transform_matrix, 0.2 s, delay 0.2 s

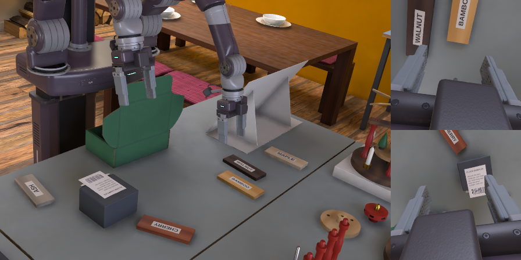R 488 -191 344, 31 -1 -95, 0 -100 1, 79. L 540 167 151, 19 0 -98, 2 -100 0, 79. Base. Camera 1347 -945 845, -58 68 -45, 71 69 12
right matrix: 0.950 -0.002 0.312 0.488 0.002 -1.000 -0.011 -0.191 0.312 0.011 -0.950 0.344; gripper: 0.079
left matrix: 0.982 0.020 0.186 0.540 0.020 -1.000 0.001 0.167 0.186 0.002 -0.982 0.151; gripper: 0.079
base: 0.000 0.000 0.000

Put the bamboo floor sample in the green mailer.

right matrix: 0.950 -0.002 0.311 0.487 0.002 -1.000 -0.011 -0.191 0.311 0.011 -0.950 0.344
left matrix: 0.987 0.022 0.162 0.550 0.022 -1.000 0.001 0.163 0.162 0.003 -0.987 0.114
